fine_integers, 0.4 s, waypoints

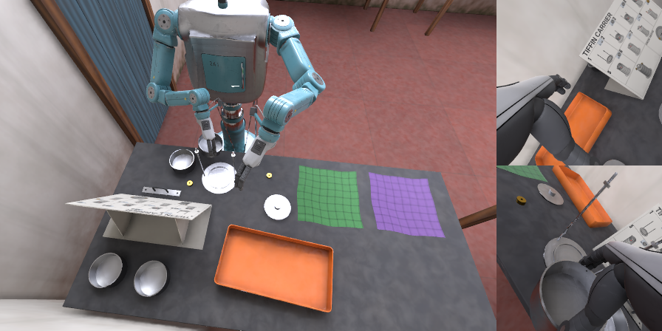R 425 -24 104, -2 -1 -100, 94 33 -2, 96, tips 16 -25 116, 21 104 125, 4 102 125. L 653 184 301, 0 0 -100, -89 45 0, 96, tips 15 36 106, 21 -130 107, 4 -131 108. Base. Camera 1036 205 965, -51 -5 -86, -11 99 2
42456,-2365,10352,-18149,-25524,251,9600,1593,-2509,11553,2128,10433,12471,377,10245,12540,65257,18436,30084,16491,-26714,7,9600,1547,3637,10628,2128,-12984,10676,393,-13060,10817,0,0,0

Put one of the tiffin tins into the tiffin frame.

41934,2589,6797,-18150,-25521,341,9600,1468,-1960,11808,2116,9784,12672,401,9342,12578,65251,18435,30080,16489,-26713,18,9600,1539,3660,10606,2114,-13022,10744,400,-13070,10767,-2,23,0
